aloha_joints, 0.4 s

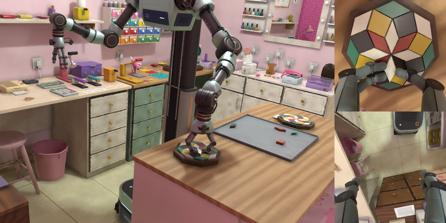R joints 29 7 85 7 -114 -91, 552 -282 242, 0 0 -100, 0 100 0, 126, tips 0 -75 146, 12 74 147, -12 74 147. L joints -12 50 64 57 -62 -56, 301 608 35, 0 0 -100, -83 55 0, 16, tips 0 18 130, 12 -15 131, -12 -14 131. Torso joints 931. Base. Camera 1198 1450 629, -61 -72 -33, -78 62 8
[-0.209, 0.865, 1.118, 0.998, -1.084, -0.972, 0.13, 0.000, 0.018, 0.130, 0.012, -0.015, 0.131, -0.012, -0.014, 0.131, 0.504, 0.120, 1.484, 0.114, -1.988, -1.583, 1.00, 0.000, -0.075, 0.146, 0.012, 0.074, 0.147, -0.012, 0.074, 0.147, 0.931, 0.000, 0.000, 0.000]

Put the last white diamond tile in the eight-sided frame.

[-0.196, 0.856, 1.100, 0.989, -1.083, -0.982, 0.01, 0.000, 0.015, 0.129, 0.012, -0.012, 0.130, -0.012, -0.012, 0.130, 0.504, 0.120, 1.484, 0.114, -1.988, -1.583, 1.00, 0.000, -0.075, 0.146, 0.012, 0.074, 0.147, -0.012, 0.074, 0.147, 0.931, 0.000, 0.000, 0.000]
